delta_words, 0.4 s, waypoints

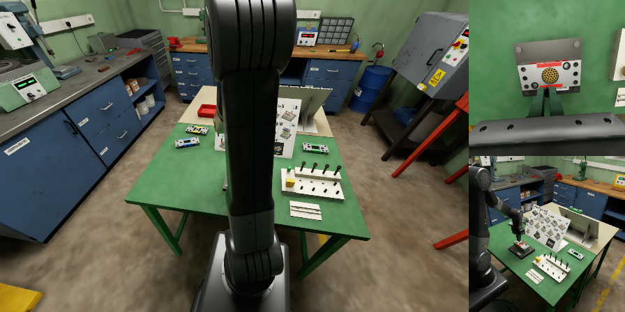R 32 558 508, 1 100 -1, 99 -1 -16, 8. Base. Camera 1538, 0 70 71, 100 0 0

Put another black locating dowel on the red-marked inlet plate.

R left 28 down 17 away 2 tipleft 1 close 8 B500500500
